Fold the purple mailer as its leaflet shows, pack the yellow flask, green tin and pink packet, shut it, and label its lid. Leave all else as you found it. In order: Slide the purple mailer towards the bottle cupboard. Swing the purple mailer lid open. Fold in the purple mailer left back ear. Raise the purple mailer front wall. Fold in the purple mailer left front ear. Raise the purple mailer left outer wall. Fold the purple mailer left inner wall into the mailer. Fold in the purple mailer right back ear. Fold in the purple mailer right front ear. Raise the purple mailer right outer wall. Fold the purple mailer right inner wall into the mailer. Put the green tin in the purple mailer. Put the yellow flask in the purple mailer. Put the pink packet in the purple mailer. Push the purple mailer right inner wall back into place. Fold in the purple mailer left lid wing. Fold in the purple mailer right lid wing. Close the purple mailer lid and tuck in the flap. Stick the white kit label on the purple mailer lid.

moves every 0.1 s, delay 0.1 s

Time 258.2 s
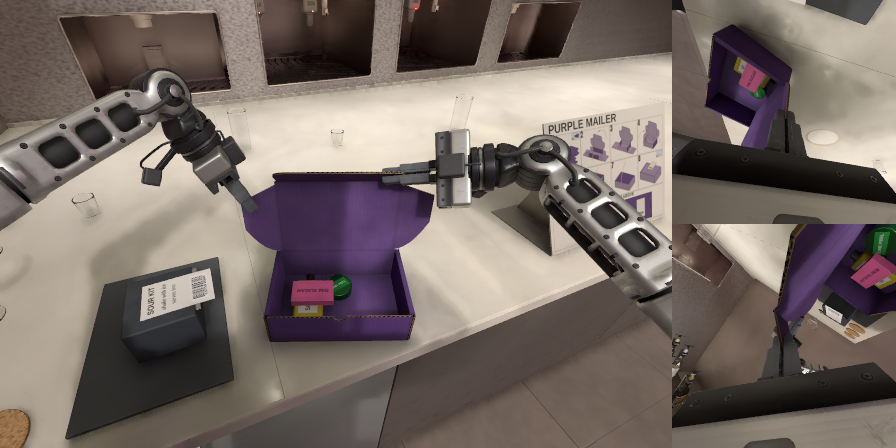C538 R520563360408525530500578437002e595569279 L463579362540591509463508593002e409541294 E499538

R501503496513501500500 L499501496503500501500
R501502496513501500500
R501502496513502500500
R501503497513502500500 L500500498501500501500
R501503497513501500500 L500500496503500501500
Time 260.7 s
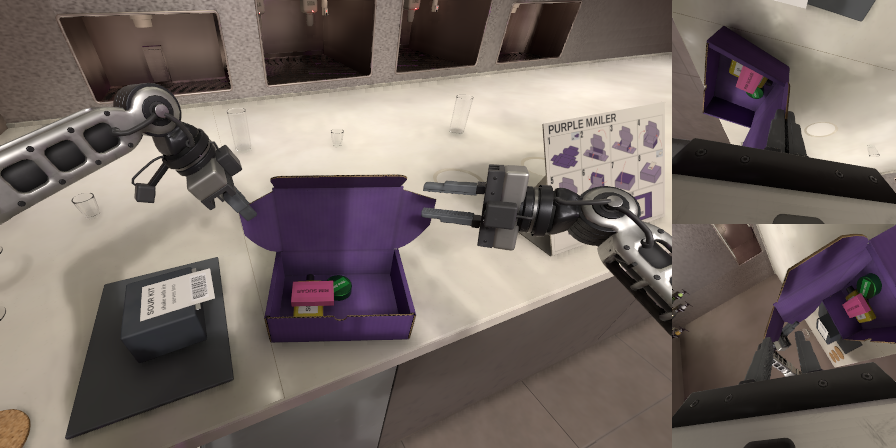C538 R535566348411518542505595470031e606576259 L463580358540589520463496593002e401543288 E499538

R514503499485505492500
R515503499485505492503
R515502499485506493500
R515502499485506493500
R513502500485505492500
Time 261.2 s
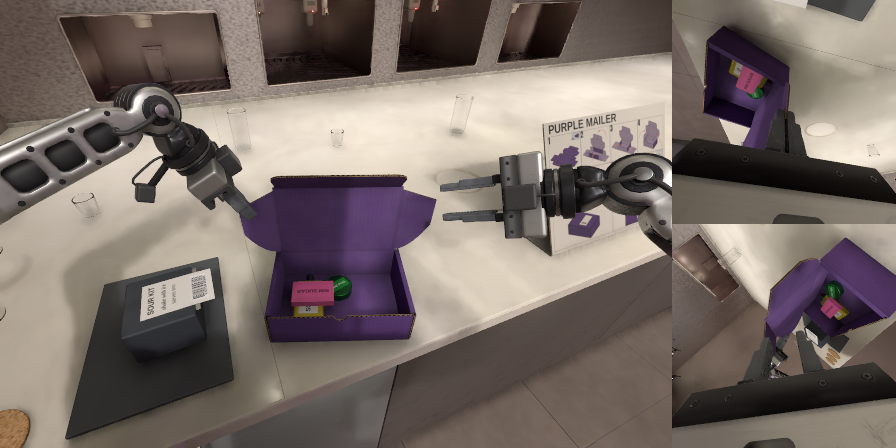C538 R543567348420542542512581443034e614565260 L463580358540589520463496593002e401543288 E499538

R512502502485505492500
R509502503485506492500
R507502505485506492503
R503502508485505492500
R501502510485505492500
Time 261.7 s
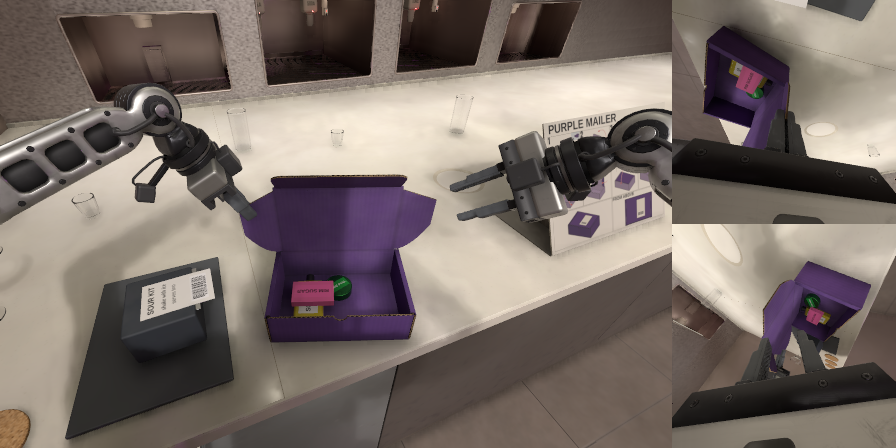C538 R548568350432566534516558420037e613556269 L463580358540589520463496593002e401543289 E499538

R499502512485505492500
R497501513485505492500
R496501513486506492500
R496501513486506492500
R496501513485505492500
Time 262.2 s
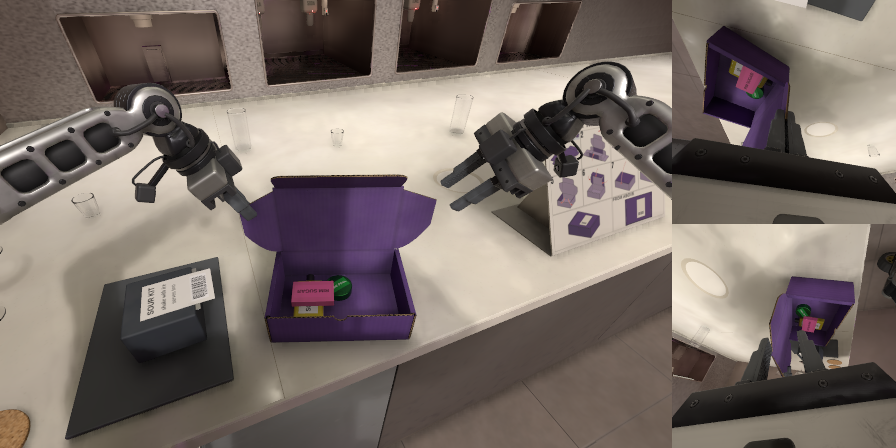C538 R547569356445581521514534407037e605551281 L463580358540589520463496593002e401543288 E499538

R496501513485505492500
R496501513485506492500
R497500512487505493500
R498499507492503495500
hold
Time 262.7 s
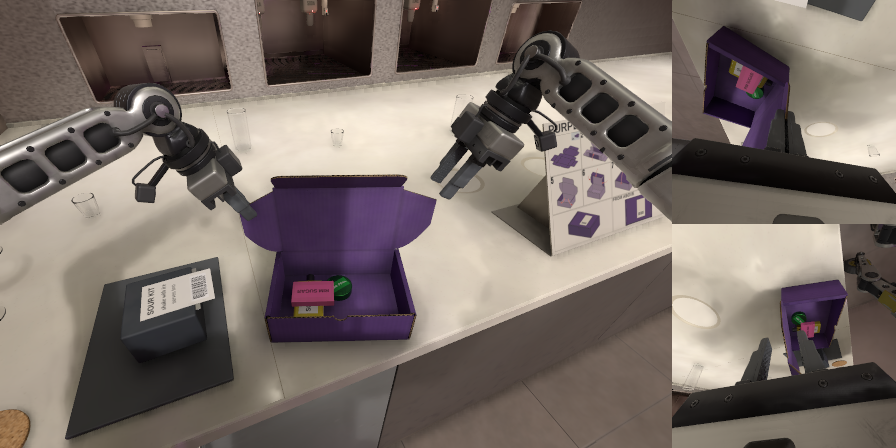C538 R545569363457590502508506400037e589542294 L463580358540589520463496593002e401543288 E499538

hold
hold
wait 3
R500499499
hold
hold
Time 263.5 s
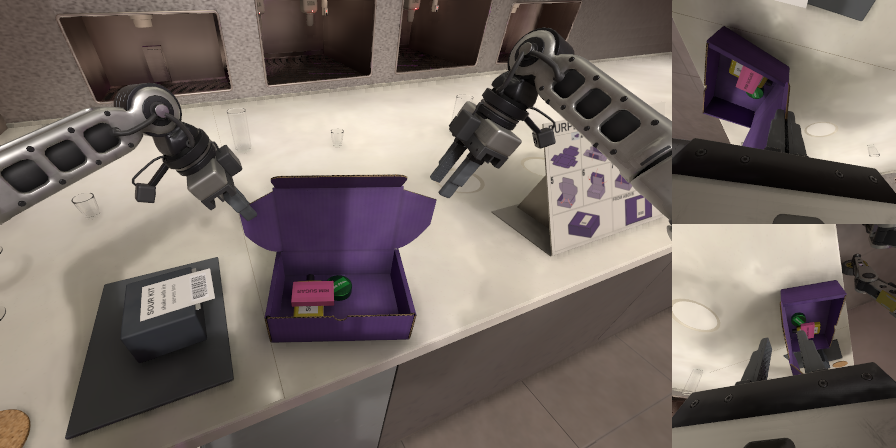C538 R545569363458591502507505400037e588541295 L463580358540589520463496593002e401543288 E499538

hold
R496510499499503500500
R491520499499506500500
R489525499499508501500
R490522500499507501500
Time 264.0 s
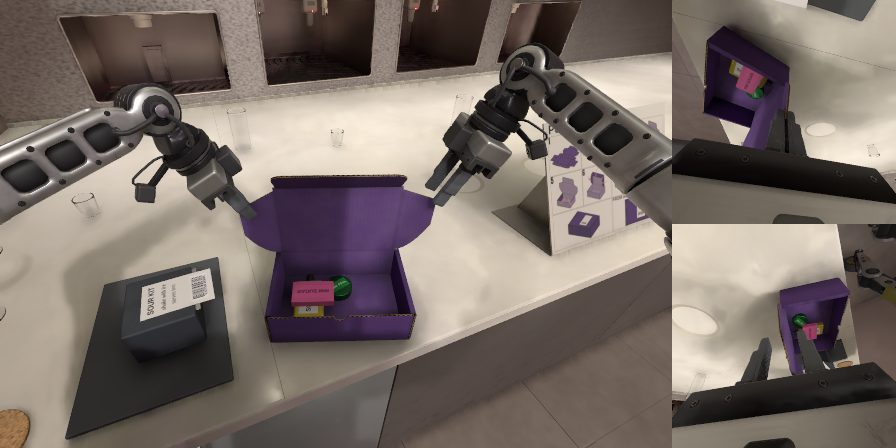C538 R543574362458591503501504400037e588543295 L463580358540589520463496593002e401543288 E499538

R494513500499504500500
R497504500
hold
R500500500501500500463
hold
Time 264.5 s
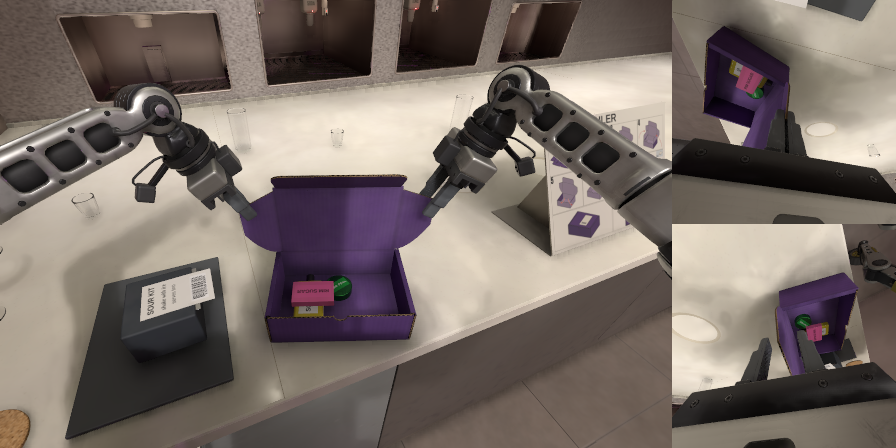C538 R541579362458591505496503400032e588547294 L463580358540589520463496593002e401543288 E499538

hold
hold
R500500499500501500500 L500500500501499501500
R500500496500508501500 L501500497501494500500
R499501492501515501500 L502500494501488500500
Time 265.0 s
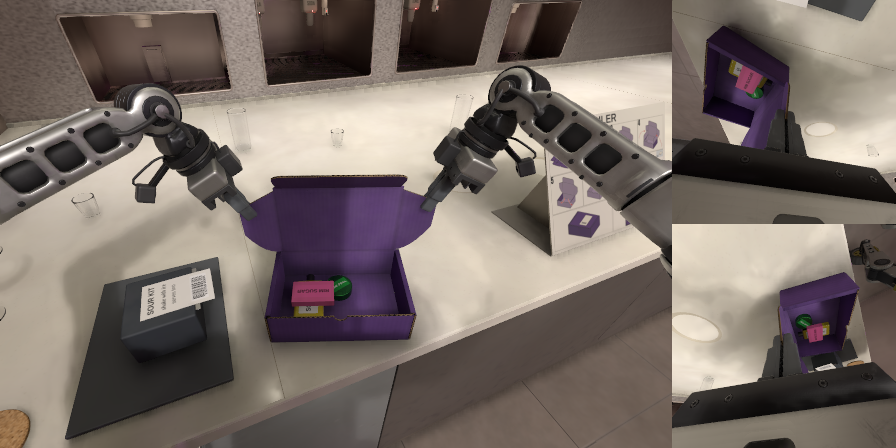C538 R541579362458591506494504400002e589547294 L463580358540589521462495592002e401543288 E499538

R499501490502519501500 L503500493501485500500
R499501490502519501500 L503500493501484500500
R498501491501519502500 L503501493501485499500e493495495
R497501492501519502500 L503501493501485499500e495497496
R497501492502519502500 L504501493501485499500
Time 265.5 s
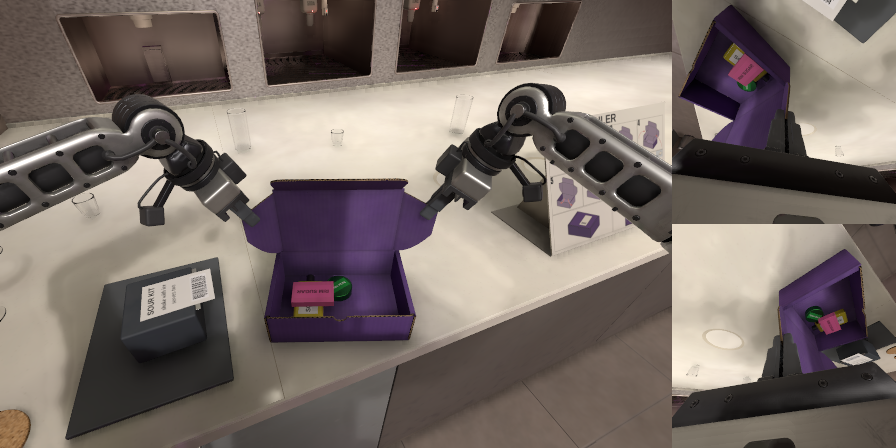C538 R540580357461589524461507408002e598551287 L465581354534588534438494578002e397543285 E499538

R497502492502519502500 L505501494501484499500
R496502492502519502500 L505501494501485499500
R496502493502519502500 L505501494501485499500
R495502493502519502500 L505502495501485499500
R495502493501519502500e500508497 L505502495501484498500
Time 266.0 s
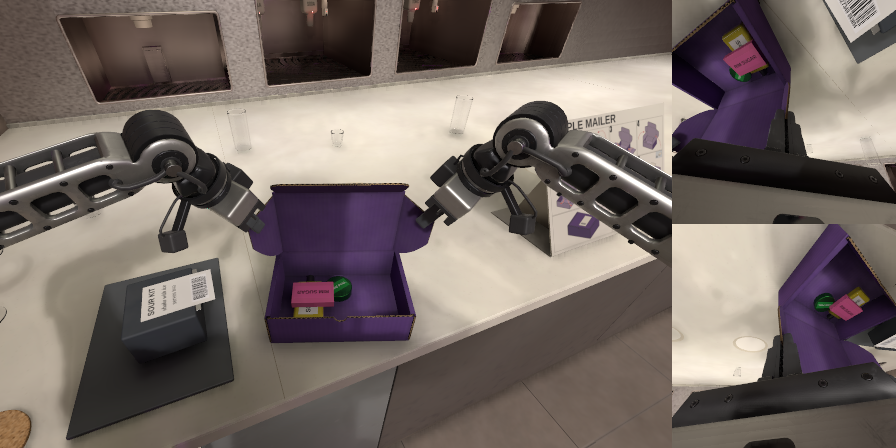C538 R538581353469586540431509428002e602554282 L467581351525586545418493557002e396544284 E499538

R495502493501518503500e497509499 L505502495501485498500
R495502494502518503500 L505501495501485498500
R494502494502519503500 L505501496501485498500
R494502495502519503500 L505501496501484498500
R493502496502519503500 L505502496501484498500
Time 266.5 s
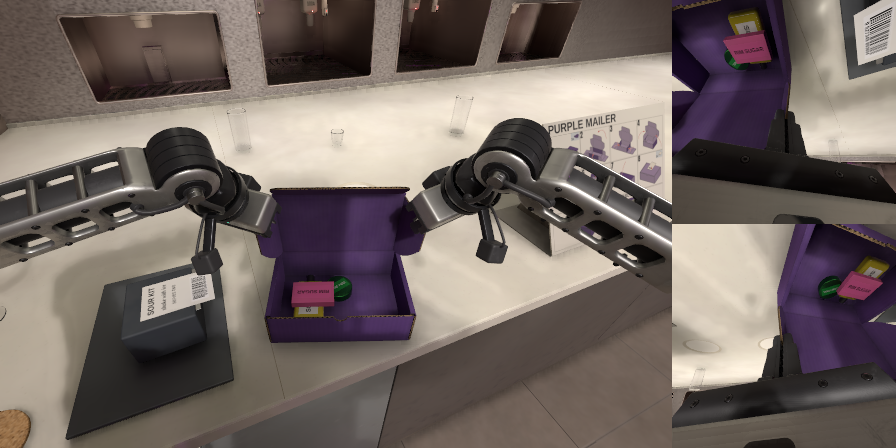C538 R535581350481584552410507457002e601558281 L470582349514583554405495532002e398546286 E499538

R493502496502519503500 L506501497501485498500
R493502496502519504500 L506501497501485498500
R494502497502518504500 L506501497501485497500
R493502497502518504500 L505501498501485497500
R494503497503517504500 L505502497502486497500
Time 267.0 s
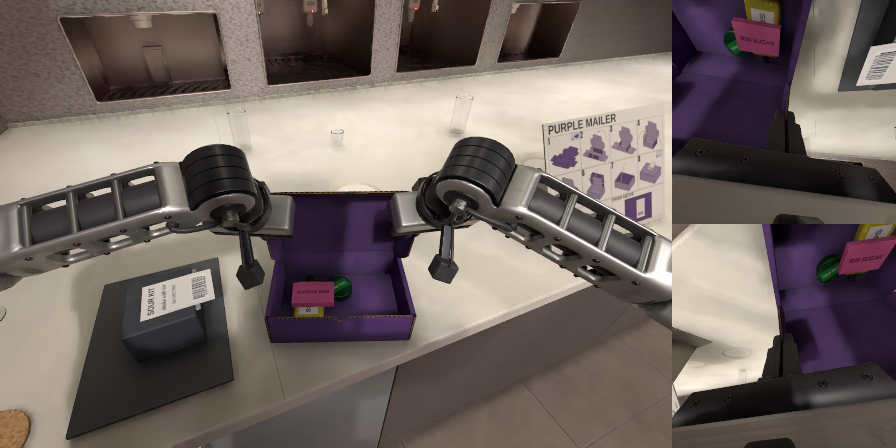C538 R531582348495581559401502490002e595561284 L473582347501580559400499504002e405549290 E499538

R496507493508511503500 L503506493507491498500
R499510489514504501500 L501509489513497500500e495509494
R501512487517501500500e514510483 L500511487515499501500e493510492
R499511488516500500500e519488493 L501511488514499500500e495511493
R494508491513499501500e516461510 L502509491510500500500e497499499
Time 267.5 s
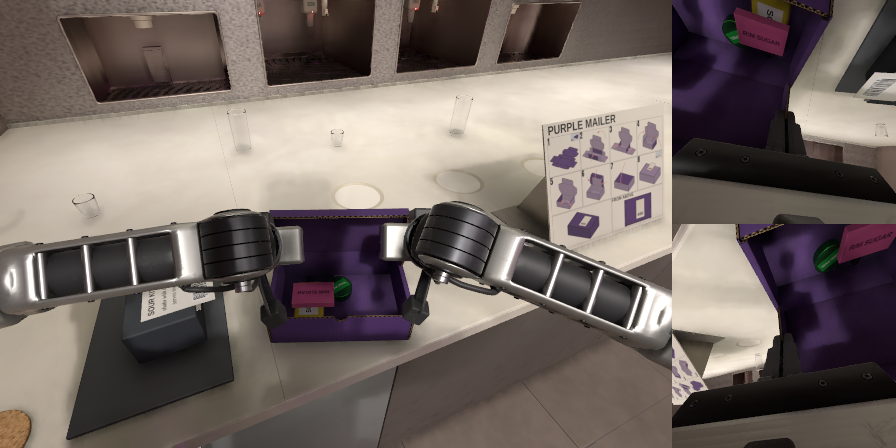C538 R529586343501567575400498503002e594567281 L474587343496566575400502493002e406553289 E499538

R494506493509499501500e509444520 L502506493506500501500e499484506
R497506494506499501500e501438521 L503505494504501500500e503472511
R492508493505497501500e487434524 L507506494504502500500e509463515
R496508494505498501500e473430524 L506505494504502500500e515455517
R503505497504499499500e474439516 L502504496505502501514e516458513
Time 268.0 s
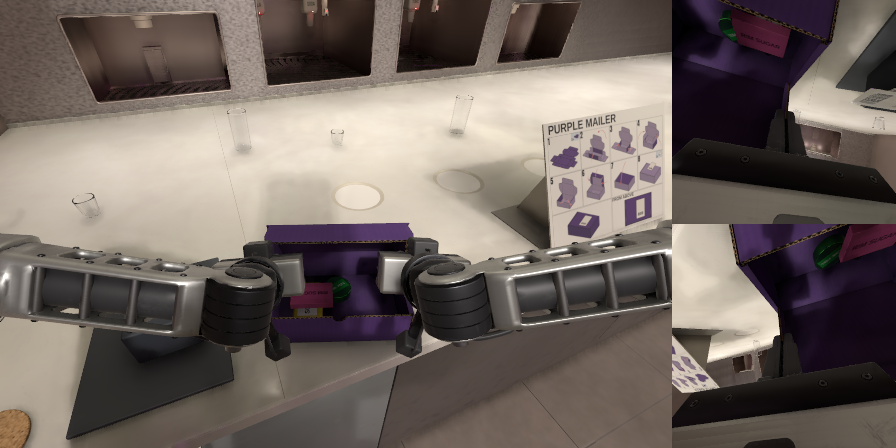C538 R528589340501554584400496504002e597539290 L474590339495554584400503492002e406545292 E499538

R505503499e485466506 L501502499e510475506
Re496489501
hold
L501497495
R501501500 L501489483
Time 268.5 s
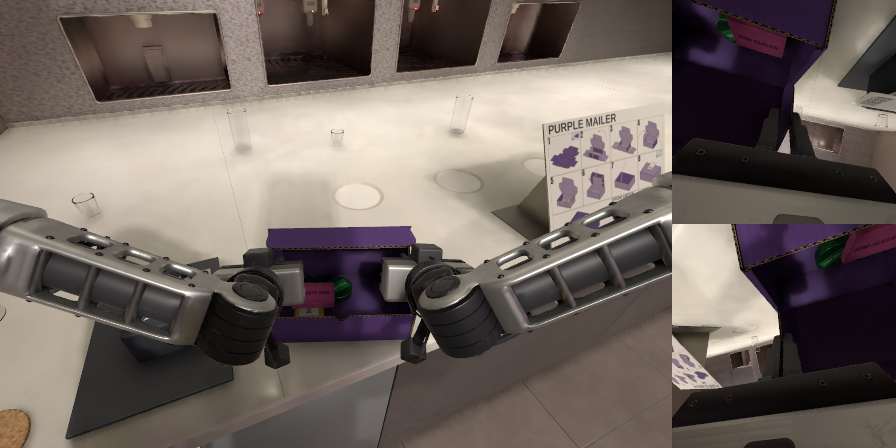C538 R529590340501551586400497502002e590523294 L474590339496551586400503494016e410534295 E499538

L496486478498503502508
L485490485495508505500e475483486
R500501500500500500500 L477495494492512507500e467476478
L476496496491514508500
L482493497491514508504
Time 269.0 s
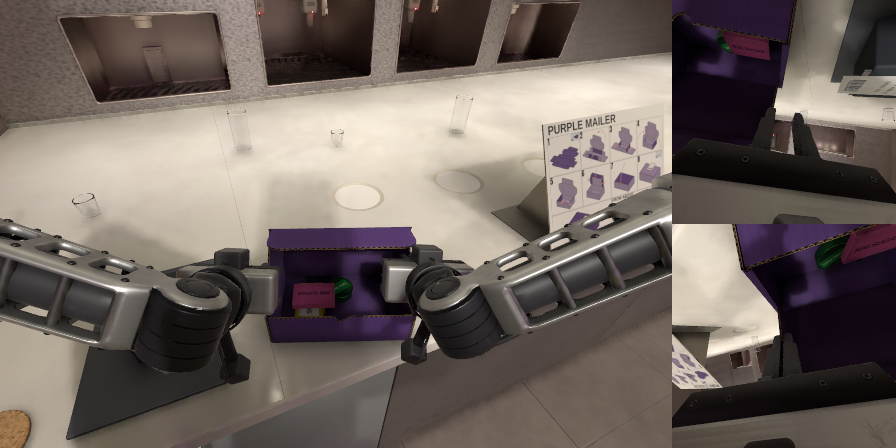C538 R530590340501551586400497502002e590523294 L468586331503558581400495507024e402528290 E499538

L489491499491514508500
L495489501491514508505
L500488503492515508500
L503487503492515508505
L503486503492514508500e502476493
